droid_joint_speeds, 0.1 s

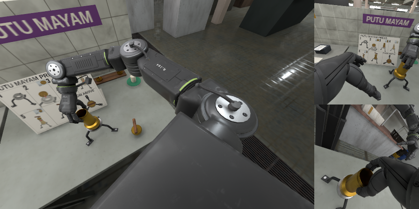R joints 90 13 -101 62 133 -78 -91, 517 9 197, 0 0 -100, -67 75 0, 47, tips 13 8 104, 20 67 105, 5 68 105, -8 34 55, -18 33 50. L joints 21 102 -34 127 110 -20 38, 442 272 280, 6 -71 -71, -100 -9 1, 81, tips 13 10 103, 18 -89 104, 3 -90 105, -11 -90 102, -24 -88 86. Torso joints 786. Base. Camera 103 -51 625, 38 -42 -82, -74 -68 0

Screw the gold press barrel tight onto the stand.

[0.18, 0.58, -0.27, 1.00, -0.14, 1.38, 1.69, 0.60, 0.000, 0.000, 0.000, -0.009, 0.015, 0.001, 0.000, -0.041, 0.001, 0.000, 0.000, 0.000, 0.000, 0.000, 0.000, -0.04, -0.02, -0.01, 0.00, -0.06, 0.03, 0.02, 0.00, 0.000, 0.000, 0.000, 0.000, 0.000, 0.000, 0.000, 0.000, 0.000, 0.000, 0.000, 0.000, 0.000, 0.000, 0.000, 0.018, 0.000, 0.000, 0.00]
